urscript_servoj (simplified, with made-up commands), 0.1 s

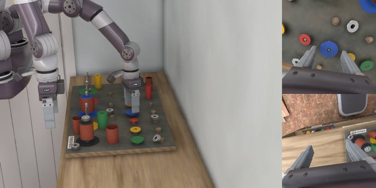R joints 46 6 25 120 0 29 -46, 261 -400 205, 0 0 -100, 0 100 0, 94. L joints -26 62 15 58 0 45 41, 529 -39 60, 0 0 -100, -26 96 0, 71. Torso joints 801. Base. Camera 428 -1650 798, 8 92 -39, 100 -10 -2
right: servoj([0.8103, 0.1131, 0.4290, 2.0983, 0.0003, 0.5020, -0.8105])
right: rq_move(0)
left: servoj([-0.4509, 1.0839, 0.2554, 1.0165, 0.0019, 0.7817, 0.7164])
left: rq_move(61)
set_torso([0.801])
set_base([0.000, 0.000, 0.0000])

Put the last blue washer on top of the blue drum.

left: servoj([-0.4520, 1.0973, 0.2568, 1.0091, 0.0018, 0.7739, 0.7176])
set_base([0.000, 0.000, -0.0002])
